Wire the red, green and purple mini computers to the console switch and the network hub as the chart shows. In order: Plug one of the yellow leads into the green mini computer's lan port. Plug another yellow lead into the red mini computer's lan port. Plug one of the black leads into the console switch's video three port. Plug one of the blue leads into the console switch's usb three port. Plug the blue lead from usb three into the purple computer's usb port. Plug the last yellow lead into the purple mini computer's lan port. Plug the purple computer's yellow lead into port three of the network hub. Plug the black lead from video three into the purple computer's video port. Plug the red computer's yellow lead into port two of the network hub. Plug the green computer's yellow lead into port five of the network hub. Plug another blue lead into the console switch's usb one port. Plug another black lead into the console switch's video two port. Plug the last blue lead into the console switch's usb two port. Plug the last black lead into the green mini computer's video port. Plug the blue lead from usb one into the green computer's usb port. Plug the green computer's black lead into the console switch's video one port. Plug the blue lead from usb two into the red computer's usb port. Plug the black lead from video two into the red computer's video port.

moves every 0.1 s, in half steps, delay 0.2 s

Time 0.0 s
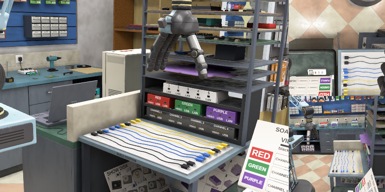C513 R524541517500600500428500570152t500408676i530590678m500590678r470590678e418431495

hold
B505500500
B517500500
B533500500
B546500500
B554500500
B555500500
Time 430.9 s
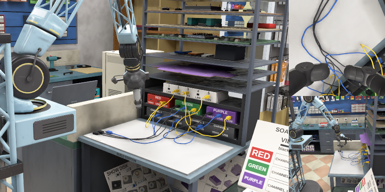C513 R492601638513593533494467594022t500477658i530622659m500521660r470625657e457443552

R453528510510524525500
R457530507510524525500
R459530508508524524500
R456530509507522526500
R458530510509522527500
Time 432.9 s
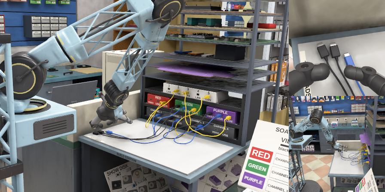C513 R454632645476575562584484553022t500477658i530622659m500521660r470625657e511490541

hold
hold
R510512514500488500500
R520524527500478500500
R528532532500476500500
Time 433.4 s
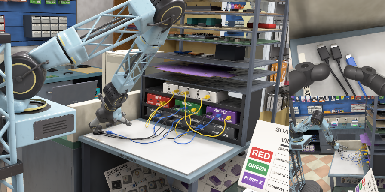C513 R453634647474574561582484554022t500477658i530622659m500521660r470625657e513494543

R525530531500482500500
R518520526500490500500
R515512523500496500500
R517506524
R522502526
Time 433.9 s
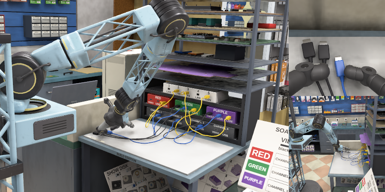C513 R459641654465574557574484565022t500477658i530622659m500521660r470625657e517503545

R525500529
R527500530
R528500528
R527498525t500499500
R517492517
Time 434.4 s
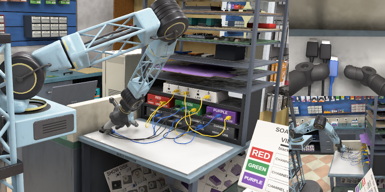C513 R465641661465575557574484565022t500476658i530622659m500521660r470625657e517505547

R507486505
R494476489
R482470474
R470472456
R457480445
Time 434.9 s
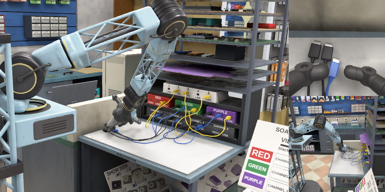C513 R466636661466574557574484565022t500476658i530622659m500521660r470625657e516502546

R446488441
R442494446t500501500
R461500468
R485500488
hold
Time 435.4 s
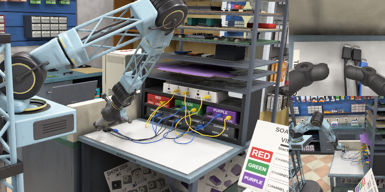C513 R454634648466574558574484565022t500476658i530622659m500521660r470625657e514496541

hold
R508514518
R515530534
R516536536
R512532526
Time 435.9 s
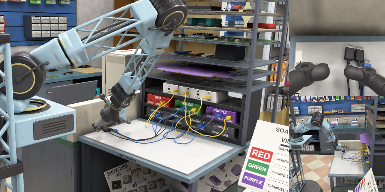C513 R455636651466574557574484565022t500477658i530622659m500521660r470625657e515499544

R506524513
R500520504
R495510496
R489502489
R480502480t500499501
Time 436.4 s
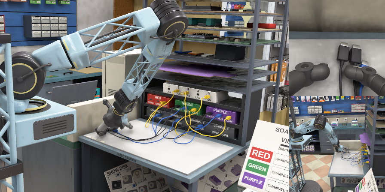C513 R456642655465574557574484565021t500477657i530622659m500521660r470625657e516504547

R475500471t500498501
R471500463
R472500461t500497501
R474500462t500497501
R477500465
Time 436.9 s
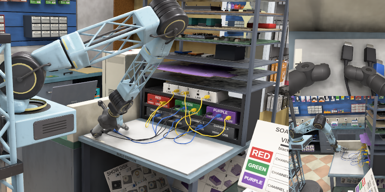C513 R450642647466574557574484565021t500477657i530622659m500521660r470625657e516503545

R486492480t500497502
R500482496
R512470513t500500501
R523464528500502500500t500501499
R538466547500514500500
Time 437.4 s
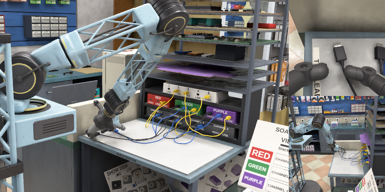C513 R448640643466574557574484565023t500475659i530622659m500521660r470625657e516501543

R550476560500526500500
R553488563500534500500
R550498560500534500500
R531502537501522498500
R514502514501508498500
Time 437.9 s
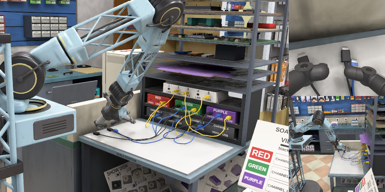C513 R460634658478575563587485548023t500476658i530622659m500521660r470625657e511494549

hold
hold
R492510516500488500500t500499500m500502500
R484522530500478500500t500498500m500503500
R483528532500484500500
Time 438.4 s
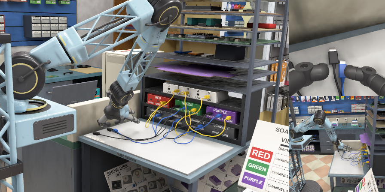C513 R461635661479575563587484547023t500476658i530622659m500522660r470625657e510494551

R484526524500494500500t500498500
R486524514
R493522506
R493514497500496500500
R486504486500492500500
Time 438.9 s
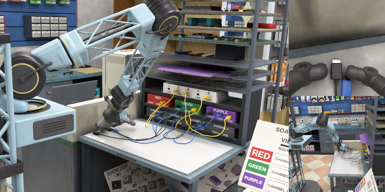C513 R458641666474575561583484554027t500474658i530622659m500524660r470625657e512502558

R482500480500488500500
R481500478500484500500
R481500478500478500500
R481500478500478500500
R492500486500486500500
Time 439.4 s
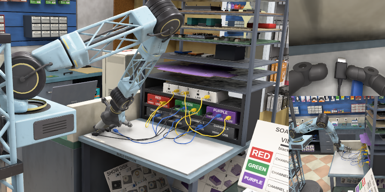C513 R453642662467575558576484564028t500474658i530622659m500525660r470625657e513503555

R501500496
R506500502
hold
hold
hold
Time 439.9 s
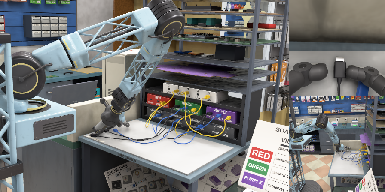C513 R453642660464575556572484568028t500473658i530622659m500525660r470625657e514504553

R507502498500506500500
R514502497500514500500
R517504494500516500500
R515506493500514500500
R511506494
Rt500504501i500503498m500496500
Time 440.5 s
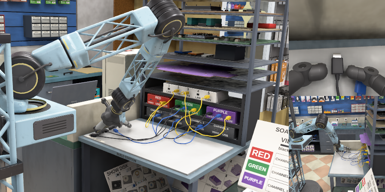C513 R455642659468575558577485562028t500473657i530622659m500525660r470625657e514503553

Rt500505501m500495500
Rm500495500
Rt500504500m500495500
Rt500504500m500495500
Rm500495500
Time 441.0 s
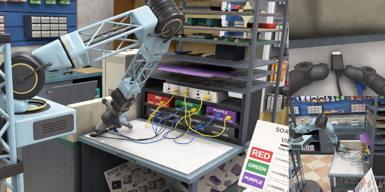C513 R455642659469575559579485560021t500476658i530624657m500520660r470625657e514503552

Rt500504500m500500499
Rt500504500m500502500
Rt500505500
Rt500505500
R503504503t500505500
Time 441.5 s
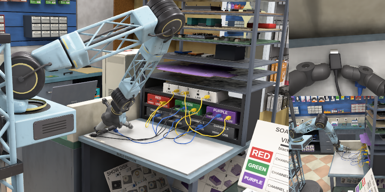C513 R456642658469575559579485560016t500479658i530625657m500518660r470625657e514503552

Rt500505500
Rt500499500m500499500
Rt500500499i500497503m500496498r500497503
Ri500493506r500494505
Rr500493506
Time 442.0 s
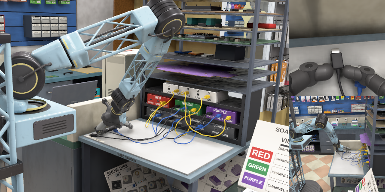C513 R456642659469575559578485560014t500482658i530625657m500519660r470625657e514503552

Ri500493505m500497499r500492506
Ri500494505r500492506
Ri500494505r500493505
R502500501t500503499m500494498
R500498500t500507497i500497502m500490495r500493505
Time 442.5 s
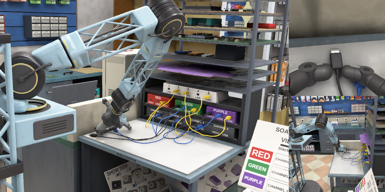C513 R456642659469575559578485560014t500481657i530616664m500518660r470616664e514503552

R500490500t500509496i500498501m500486493r500492505
R497478501i500497502r500492505
R500468500t500508496i500493504m500488494r500492505
R503460499t500505497i500492505m500492496r500492505
R503454497500504500500t500504498i500493504m500494497r500492505
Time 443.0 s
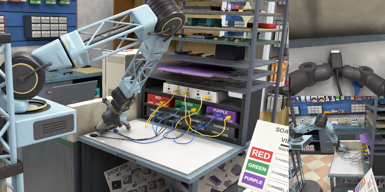C513 R456640659470575559578484560013t500481658i530611668m500517660r470608669e513501552

R501454498499512502500i500494503r500492504
R502456501497520501500t500505498i500495502m500493497
R506458502497526501500t500506497i500495502m500491496
R507462503497530503500t500507497i500495502m500490495r500498501
R514466508497534503500t500507496i500495502m500488494
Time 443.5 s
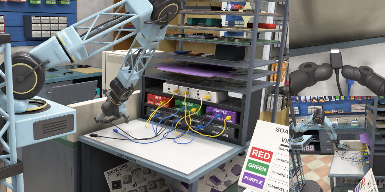C513 R457628659475575561584486552013t500481658i530600674m500517660r470597676e506486550

R522472509497536503500t500508496m500487493
R528474511497536501500t500509495i500498501m500485492r500499500e455454522
R532478510499536502500e457460522
R536482512499536502500e462468522
R537488514499536502500
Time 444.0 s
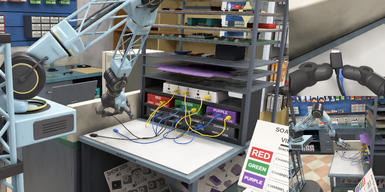C513 R463620661493576564597489524013t500481658i530595676m500517660r470595676e496474553

R541488516500536500500
R540492518500536500500
R542494518500536500500
R541498522502536501500
R538500525503536499500
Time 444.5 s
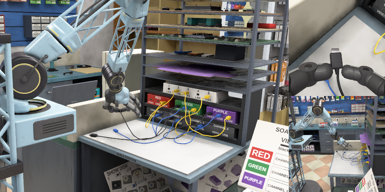C513 R473617665512576563599492492013t500481658i530594676m500517660r470594676e489470560

R531504527501536496500
R525506529501538496500
R520510531501538496500
R517512534502536494500
R509514538503536493500
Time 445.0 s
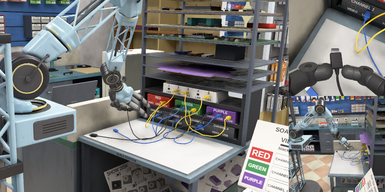C513 R482618671532575558591492460013t500481658i530594676m500517660r470595676e482471572

R504514540503536493500
R503518542503532493500
R506520545503528493500
R516522547502520494500
R530524550500510496500e503546537
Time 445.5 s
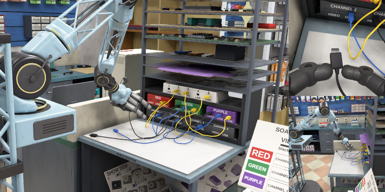C513 R485622681552572547574490434013t500481658i530594676m500517660r470595676e476479588

R542524552
R545526551
R541524550
R538522547
R537520542
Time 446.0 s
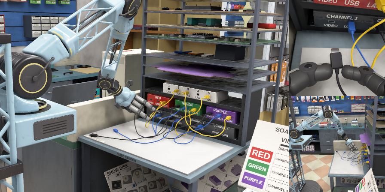C513 R495628694557571543569488429013t500481658i530594676m500517660r470595676e478490596

R533516538
R524514533
R520510527m500487493
R515508516t500506497i500499501m500491496r500499501
R508504507t500505498m500493497
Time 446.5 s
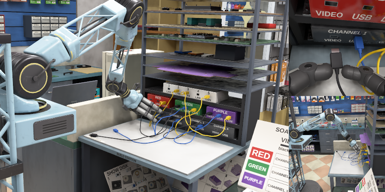C513 R503633705557570543569488429013t500481658i530595676m500517660r470595676e479498600

hold
Rm500492496
Ri500499500
R501500503500502500500
R504500506500506500500
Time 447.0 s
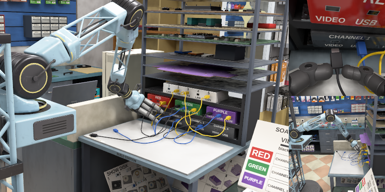C513 R504633706557570543569488429013t500482658i530595676m500518661r470594677e479499600

R505502510498508499500
R506502511498508499500
R506500511498506499500
R506500507
R504500506
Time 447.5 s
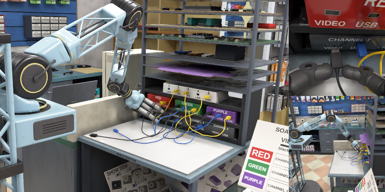C513 R506634708559570539565487425013t500482658i530596676m500518661r470594677e477501603

R505500504
R504500506
R504500506
Rt500505497r500501499
R503500503t500506497m500490495
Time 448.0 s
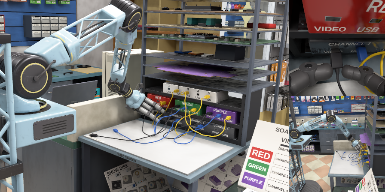C513 R507634709560570539565487425013t500482658i530596676m500518661r470594677e477502604

Rt500507496m500488494
Rm500487493
Rt500509495m500486492
R503498503t500513492i500501500m500479487r500502499
R506498507t500517490m500473483
R509498510t500517489i500499500r500501500
R511496511i500497501m500473482
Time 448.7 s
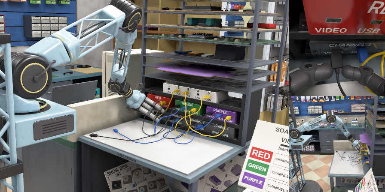C513 R507634710559570539565487425013t500482658i530598675m500518660r470595676e477502604

R511496511m500472482r500499501
R512496513t500517489
R514498514
R516500515
R514500514
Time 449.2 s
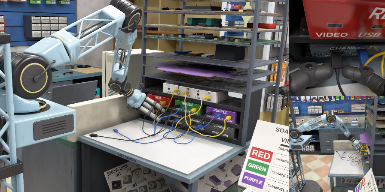C513 R508633711559571538565487425013t500482658i530597675m500518660r470595676e477502604

R515500516
R517500517
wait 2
R507498509
R499498502m500472483
R498498499t500512493i500505497m500478488r500507496
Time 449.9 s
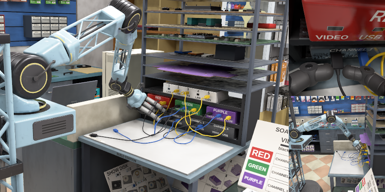C513 R508633711560570539565486425013t500482658i530597675m500518660r470595676e477502604

Rt500503497i500516491m500491495r500517491
Rt500496500i500522486m500501499r500521488
Rt500495500i500522485m500502500r500519488
Rt500495500i500520484m500503500
Ri500515487r500507494
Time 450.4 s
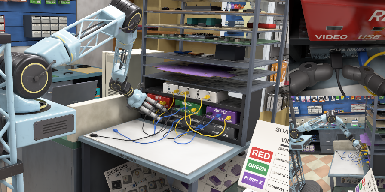C513 R508633711559570539565487425015t500480658i530616664m500519660r470615665e477502604

R500500500t500499500i500511490m500501500
R499500497t500499500m500501500r500505496
R494500493r500505496
R490498488i500500499m500501500r500505496
R484498481i500498502r500503497
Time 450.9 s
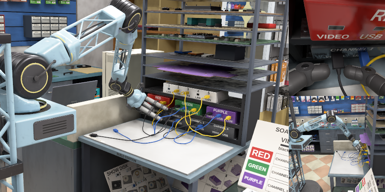C513 R507633711559570539565487425021t500477658i530630651m500521660r470622660e477502604

R480498475i500496504
R475500469i500497503
R473500468i500499501
R483500478
hold
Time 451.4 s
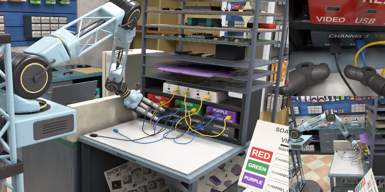C513 R503633705559570539565487425021t500477658i530624657m500521660r470624657e476499603

Ri500500499
hold
R497498497i500501499e506502496
R489492483i500505496
R479486464i500505496
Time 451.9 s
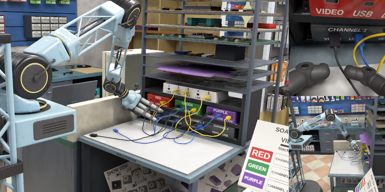C513 R501633703559570539565487425021t500477658i530621661m500521660r470625657e476497602

R468478454i500503497
R462476447
R458474441
R456472436500498500500i500503498
R458470435500488500500
